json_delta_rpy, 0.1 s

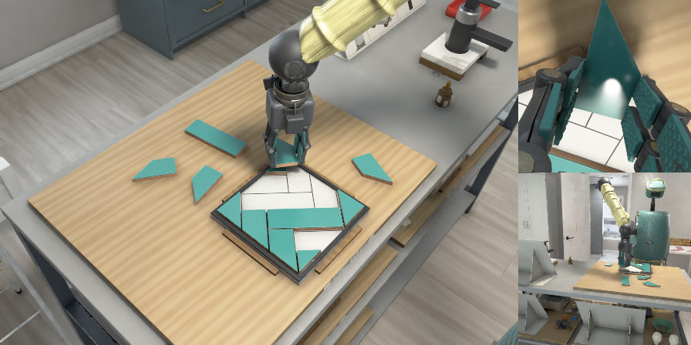R 689 -166 943, 0 1 -100, -59 -81 -1, 46. Base. Camera 244 398 1675, 45 -49 -74, -72 -69 2

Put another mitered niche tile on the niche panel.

{"arm": {"position": {"x": -15.0, "y": 3.9, "z": -4.3}, "rotation": {"roll": 0.0, "pitch": 0.0, "yaw": -2.4}, "grip": 0.32}}
